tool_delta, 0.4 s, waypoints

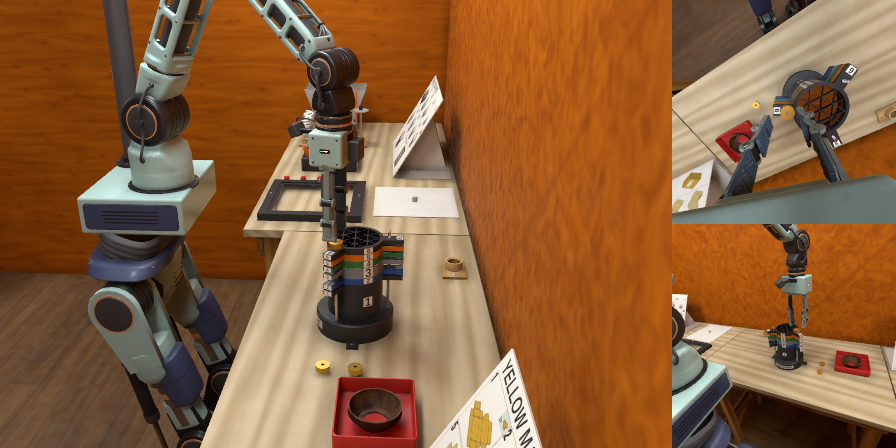R -7 471 1107, 0 100 0, 32 0 95, 44. Base. Camera 718, 0 39 92, 100 1 0

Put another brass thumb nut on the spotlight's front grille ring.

R495452493500500434500 B500500500
